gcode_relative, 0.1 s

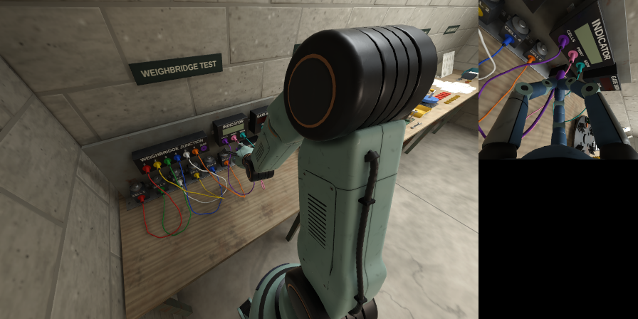R 511 -125 1084, 85 -24 -47, -1 -90 44, 2, tips 0 -10 146, 6 3 144, -8 7 147. Base. Camera 40 167 1567, 62 -38 -69, -52 -85 0

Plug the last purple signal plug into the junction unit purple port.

G91 G1 X4.4 Y21.8 Z-3.3 A-0.1 B-0.4 C2.4 S0.0
